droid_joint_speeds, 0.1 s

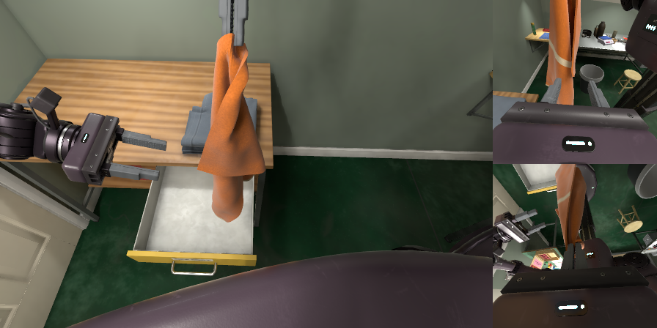R joints 159 10 -146 88 -31 100 -157, 409 -73 1411, -49 18 -85, -36 -93 2, 3. L joints 47 62 -45 113 -61 46 43, 391 79 1220, -26 -91 -31, -96 27 0, 53. Torso joints 877. Base. Head -14 57. Camera 123 -16 1575, 52 -14 -84, -25 -97 0

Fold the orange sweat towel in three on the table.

[0.00, 0.00, 0.00, 0.00, 0.00, 0.00, 0.00, 0.98, 0.06, -0.21, -0.05, 0.03, -0.03, -0.12, 0.09, 0.57, 0.000, 0.000, 0.000, 0.00, 0.00, 0.00]
